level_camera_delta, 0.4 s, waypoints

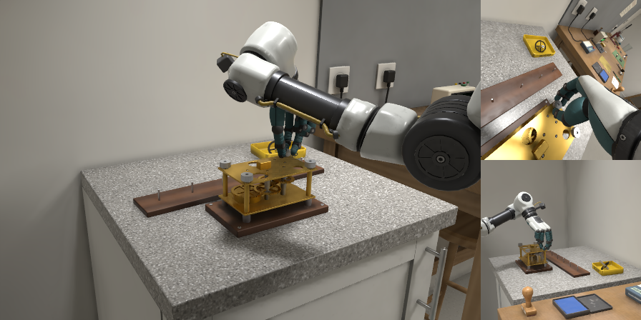R 92 253 804, 0 100 -1, 55 1 84, 13, tips 17 32 124, 24 62 126, 5 59 125, -10 42 56, -22 41 51. Base. Camera 1227, 0 32 95, 100 0 0

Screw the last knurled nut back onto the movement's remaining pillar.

R502500500500385500504t500499500i500502500m500503500r500499500l500499500 B500500500
